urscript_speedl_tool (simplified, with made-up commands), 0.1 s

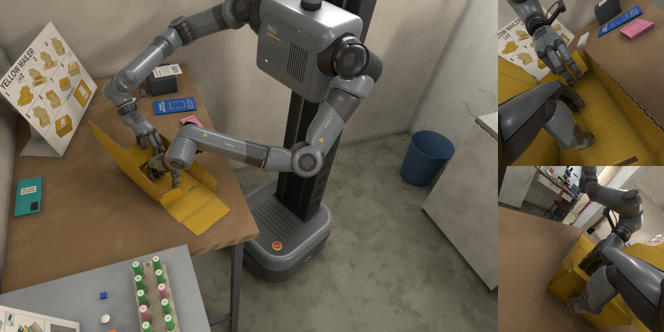R -297 896 923, 6 98 -19, 73 -18 -66, 63, tips 17 12 124, 28 93 124, 6 90 124, -13 41 63. L -225 924 815, -1 100 0, 77 1 -64, 52, tips 17 -11 123, 27 -80 124, 6 -80 124, -16 -81 121. Base. Camera 1743, 4 72 69, 100 -5 0

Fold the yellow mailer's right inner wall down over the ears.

right: speedl(in_tool([0.009, -0.022, -0.009, 0.37, -0.01, 0.02]), a=5)
right: rq_move(124)
right: set_thumb([0.000, 0.000, 0.000])
right: set_index([0.000, 0.000, 0.000])
right: set_middle([0.000, 0.000, 0.000])
right: set_ring([0.000, 0.000, 0.000])
left: speedl(in_tool([0.000, 0.000, 0.000, 0.00, 0.00, 0.00]), a=5)
left: rq_move(121)
left: set_thumb([0.000, 0.000, 0.000])
left: set_index([0.000, 0.000, 0.000])
left: set_middle([0.000, 0.000, 0.000])
left: set_ring([0.000, 0.000, 0.000])
set_base([0.000, 0.000, 0.01])
